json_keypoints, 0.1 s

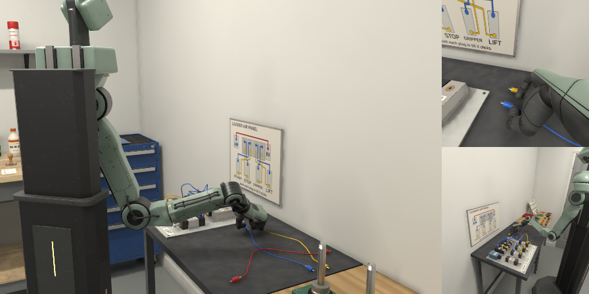R 402 -473 10, 40 28 -88, 58 -82 0, 12, tips 22 34 129, 23 79 131, 8 52 89, -13 49 80. Base. Camera -1187 -768 651, 95 24 -19, 25 -97 0
{"arm": {"points": [353.9, -506.0, 114.7, 392.3, -459.8, 9.6, 410.8, -485.9, 9.7], "thumb": [22.4, 34.2, 128.6], "index": [23.2, 78.6, 130.8], "middle": [7.8, 51.9, 89.4], "ring": [-13.4, 48.6, 79.6]}, "base": [0.0, 0.0, 0.000]}

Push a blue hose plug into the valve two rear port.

{"arm": {"points": [357.7, -502.7, 108.6, 396.0, -456.5, 3.4, 414.6, -482.9, 3.6], "thumb": [22.5, 34.3, 128.6], "index": [23.1, 78.3, 130.8], "middle": [7.8, 52.0, 89.6], "ring": [-13.4, 48.5, 79.7]}, "base": [0.1, 0.1, 0.000]}
